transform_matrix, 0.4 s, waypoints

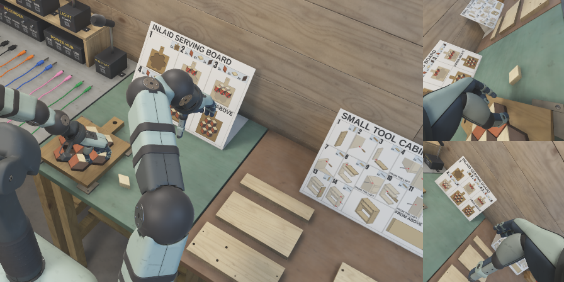R 503 -62 415, 0 0 -100, 100 0 0, 81, tips 13 -10 103, 18 89 104, 3 90 105, -11 90 102. L 494 249 67, 1 0 -100, -81 59 -1, 24, tips 12 -14 104, 12 -65 105, 5 -37 62, -9 -34 55. Base. Camera -133 -423 1145, 61 29 -73, 53 -84 10
right matrix: 0.000 1.000 -0.001 0.503 1.000 0.000 -0.002 -0.062 -0.002 -0.001 -1.000 0.415; gripper: 0.081; thumb: 0.013 -0.010 0.103; index: 0.018 0.089 0.104; middle: 0.003 0.090 0.105; ring: -0.011 0.090 0.102
left matrix: -0.590 -0.808 0.011 0.494 -0.808 0.590 0.002 0.249 -0.008 -0.008 -1.000 0.067; gripper: 0.024; thumb: 0.012 -0.014 0.104; index: 0.012 -0.065 0.105; middle: 0.005 -0.037 0.062; ring: -0.009 -0.034 0.055
base: 0.000 0.000 0.000

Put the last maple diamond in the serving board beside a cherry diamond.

right matrix: 0.000 1.000 -0.002 0.504 1.000 0.000 -0.002 -0.062 -0.002 -0.002 -1.000 0.415
left matrix: -0.707 -0.708 0.006 0.506 -0.708 0.707 -0.006 0.157 0.000 -0.009 -1.000 0.064; thumb: 0.013 -0.014 0.104; index: 0.012 -0.064 0.105
